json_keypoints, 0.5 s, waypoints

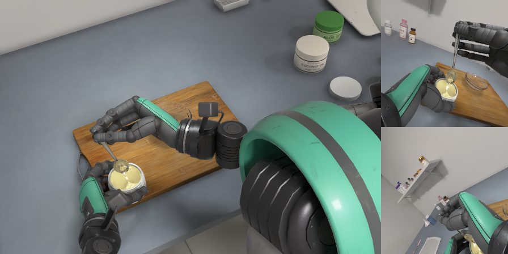R 413 342 962, 11 99 -12, 98 -9 16, 0, tips 15 39 124, 20 52 125, 4 50 125, -13 47 121, -28 49 109. L 412 317 813, 43 -75 -50, -89 -43 -12, 65, tips 15 -5 124, 21 -85 125, 4 -86 126, -12 -83 122, -27 -82 109. Camera -143 425 1570, 61 -27 -75, -45 -89 -3
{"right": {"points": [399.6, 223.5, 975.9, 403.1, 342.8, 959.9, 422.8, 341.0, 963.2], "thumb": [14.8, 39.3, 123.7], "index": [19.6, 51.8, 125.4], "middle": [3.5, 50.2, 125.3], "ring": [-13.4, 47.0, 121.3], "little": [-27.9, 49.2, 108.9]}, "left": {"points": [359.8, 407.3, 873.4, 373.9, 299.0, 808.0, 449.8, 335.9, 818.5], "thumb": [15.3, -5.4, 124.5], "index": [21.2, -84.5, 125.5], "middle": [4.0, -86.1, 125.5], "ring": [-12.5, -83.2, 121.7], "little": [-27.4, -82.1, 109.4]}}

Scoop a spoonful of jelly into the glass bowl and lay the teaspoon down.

{"right": {"points": [426.4, 213.3, 961.0, 447.3, 331.5, 951.3, 466.5, 326.2, 949.0], "thumb": [16.6, 59.0, 115.8], "index": [20.2, 39.6, 119.6], "middle": [4.1, 46.0, 123.2], "ring": [-13.3, 46.4, 121.1], "little": [-27.8, 49.2, 108.9]}, "left": {"points": [359.8, 407.3, 873.4, 380.5, 302.1, 809.0, 443.3, 332.7, 817.6], "thumb": [15.3, -14.8, 124.5], "index": [21.0, -80.1, 125.5], "middle": [4.1, -85.2, 125.4], "ring": [-12.4, -81.3, 121.6], "little": [-27.4, -82.2, 109.4]}}
